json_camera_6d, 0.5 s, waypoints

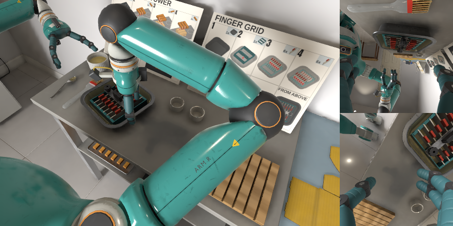R -103 -16 552, -4 62 79, -9 -78 61, 70, tips 0 -44 146, 12 43 147, -12 43 147. L -339 -210 728, 61 79 2, 67 -53 53, 126, tips 0 74 145, 12 -73 147, -12 -73 146. Camera 594, 4 -62 -78
{"right": {"position": [-0.103, -0.016, 0.552], "rotation": [-0.995, 0.047, -0.090, -0.092, -0.785, 0.613], "gripper": 0.070, "thumb": [0.000, -0.044, 0.146], "index": [0.012, 0.043, 0.147], "middle": [-0.012, 0.043, 0.147]}, "left": {"position": [-0.339, -0.210, 0.728], "rotation": [-0.430, 0.307, 0.849, 0.666, -0.527, 0.528], "gripper": 0.126, "thumb": [0.000, 0.074, 0.145], "index": [0.012, -0.073, 0.147], "middle": [-0.012, -0.073, 0.146]}}

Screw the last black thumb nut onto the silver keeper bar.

{"right": {"position": [-0.100, -0.013, 0.547], "rotation": [-0.990, 0.080, -0.117, -0.135, -0.782, 0.608], "gripper": 0.070, "thumb": [0.000, -0.043, 0.146], "index": [0.012, 0.043, 0.147], "middle": [-0.012, 0.043, 0.147]}, "left": {"position": [-0.339, -0.210, 0.729], "rotation": [-0.421, 0.304, 0.854, 0.678, -0.520, 0.519], "gripper": 0.126, "thumb": [0.000, 0.075, 0.144], "index": [0.012, -0.073, 0.147], "middle": [-0.012, -0.073, 0.146]}}
